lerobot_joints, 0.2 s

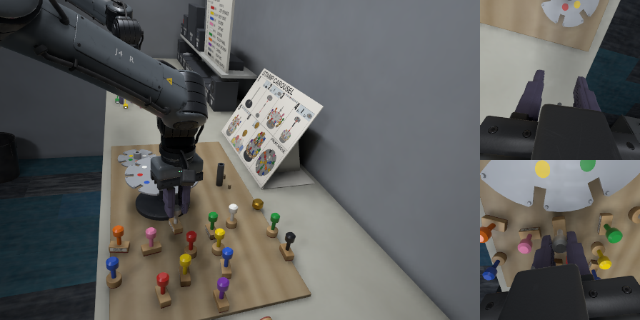R joints 2 45 -44 93 -51 -47 -15, 275 -283 99, 0 0 -100, 94 35 0, 21. L joints -36 31 -20 120 -37 -72 -9, 143 204 169, 0 0 -100, -98 -20 0, 42. Torso joints 696. Base. Camera 246 -852 537, 23 85 -48, 97 -20 11
{"right_j1.pos": 1.9, "right_j2.pos": 45.0, "right_j3.pos": -44.2, "right_j4.pos": 93.3, "right_j5.pos": -50.9, "right_j6.pos": -47.0, "right_j7.pos": -15.2, "right_grip.pos": 22, "left_j1.pos": -36.3, "left_j2.pos": 30.6, "left_j3.pos": -19.9, "left_j4.pos": 120.5, "left_j5.pos": -36.6, "left_j6.pos": -71.8, "left_j7.pos": -8.9, "left_grip.pos": 45, "t1.pos": 696.4, "forward.pos": 0.0, "left.pos": 0.0, "turn_left.pos": 0.0}

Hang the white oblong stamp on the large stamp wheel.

{"right_j1.pos": 1.6, "right_j2.pos": 47.9, "right_j3.pos": -40.2, "right_j4.pos": 102.2, "right_j5.pos": -62.7, "right_j6.pos": -48.6, "right_j7.pos": -4.4, "right_grip.pos": 0, "left_j1.pos": -36.3, "left_j2.pos": 30.6, "left_j3.pos": -19.9, "left_j4.pos": 120.5, "left_j5.pos": -36.6, "left_j6.pos": -71.8, "left_j7.pos": -8.9, "left_grip.pos": 45, "t1.pos": 696.4, "forward.pos": -0.1, "left.pos": 0.0, "turn_left.pos": 0.0}
